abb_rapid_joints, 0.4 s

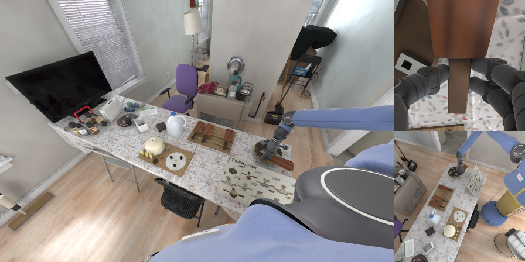R joints 63 89 -99 101 -54 -6 -25, 447 -734 891, 0 3 -100, -56 83 2, 22, tips 0 -23 176, 15 21 178, -15 22 177. Torso joints 925. Base. Head -23 46. Camera 127 -43 1742, 64 -27 -72, -39 -92 -1
MoveAbsJ [62.8,89.4,-99.3,101.2,-53.7,-5.8,-24.7], vmax, fine, tool0;
g_MoveTo 21.8;
Set_thumb [0.0,-22.9,176.2];
Set_index [15.2,21.4,177.9];
Set_middle [-15.2,21.6,177.5];
Set_torso [925.0];
Set_base [0.0,0.0,0.0];
Set_head [-22.9,45.8];

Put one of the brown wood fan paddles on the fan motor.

MoveAbsJ [60.5,93.1,-98.3,93.9,-51.2,-0.1,-14.0], vmax, fine, tool0;
g_MoveTo 6.9;
Set_thumb [0.0,0.0,166.2];
Set_index [15.2,2.6,170.1];
Set_middle [-15.2,3.9,170.8];
Set_head [-22.8,45.8];
